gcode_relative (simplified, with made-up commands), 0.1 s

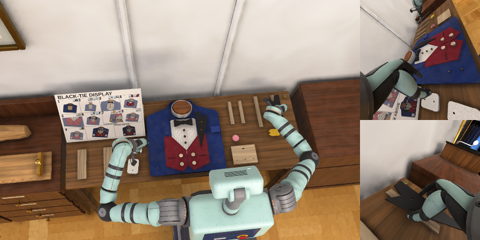R 598 -408 919, 43 4 -90, 14 -99 3, 32, tips 13 8 104, 12 69 105, 6 37 55. L 398 340 1001, 0 0 -100, -61 79 0, 21, tips 13 -16 105, 13 -62 106, 6 -36 62. Base. Camera -231 279 2761, 40 -7 -91, -11 -99 3

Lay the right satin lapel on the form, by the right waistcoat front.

T1 G91 G1 X-12.0 Y1.4 Z7.9 A0.0 B0.0 C0.0 S17.1
T2 G91 G1 X0.0 Y0.0 Z0.0 A0.0 B0.0 C0.0 S21.1
